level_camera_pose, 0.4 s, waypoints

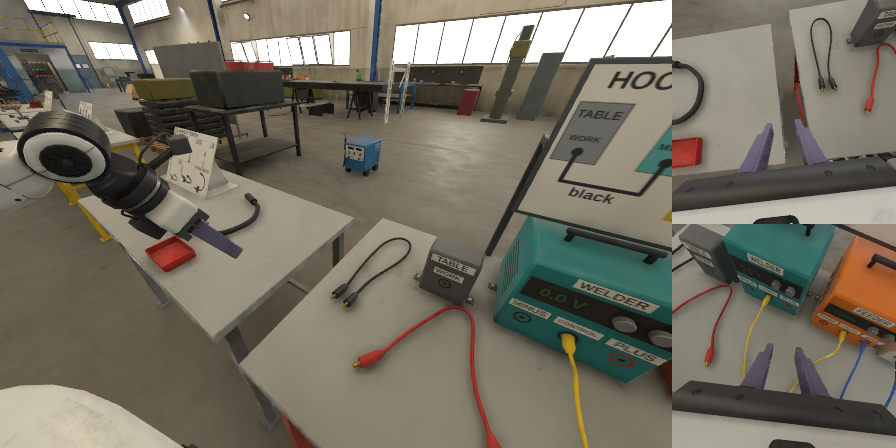R 498 296 27, 14 88 46, 96 0 -29, 40. L -223 298 352, 27 88 39, 82 0 -57, 40. Base. Head 26 35. Camera 527, 0 57 82, 100 0 0
R624574257514588546596500471040 L444574338527588539582500443040 B500500500 E500500

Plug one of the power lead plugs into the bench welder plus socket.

R624574257515588545596499471040 L444574338527588540583500444040 B500500402
